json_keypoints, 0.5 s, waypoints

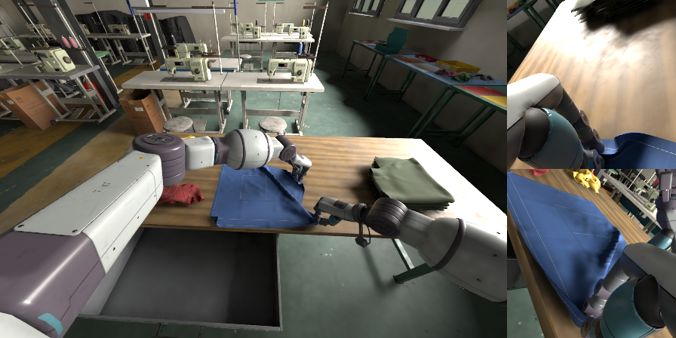R 527 -273 830, 11 8 -99, 77 62 13, 0, tips 22 49 153, 31 62 155, 8 60 154. L 767 -229 821, 0 2 -100, -45 89 1, 0, tips 22 -46 154, 30 -62 155, 3 -60 154. Base. Head 0 45. Camera 183 0 1471, 71 0 -71, 0 -100 0
{"right": {"points": [514.5, -282.8, 948.9, 519.6, -279.5, 828.6, 535.0, -267.1, 831.3], "thumb": [21.6, 49.5, 153.0], "index": [30.7, 62.4, 154.9], "middle": [8.0, 59.8, 154.1]}, "left": {"points": [766.5, -230.8, 940.9, 762.5, -219.6, 821.1, 771.6, -237.4, 820.8], "thumb": [21.6, -45.8, 154.1], "index": [30.1, -62.3, 154.8], "middle": [3.3, -60.4, 154.1]}, "base": [0.0, 0.0, 0.000], "head": [0.000, 0.786]}

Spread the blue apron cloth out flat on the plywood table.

{"right": {"points": [515.2, -283.1, 948.4, 520.2, -279.8, 828.2, 535.7, -267.4, 830.8], "thumb": [26.2, 86.0, 135.4], "index": [27.7, 35.7, 141.6], "middle": [7.5, 48.5, 147.4]}, "left": {"points": [771.5, -232.2, 961.8, 767.6, -221.8, 841.9, 776.5, -239.7, 841.7], "thumb": [26.3, -86.2, 135.3], "index": [28.0, -36.5, 142.4], "middle": [6.6, -49.1, 147.7]}}
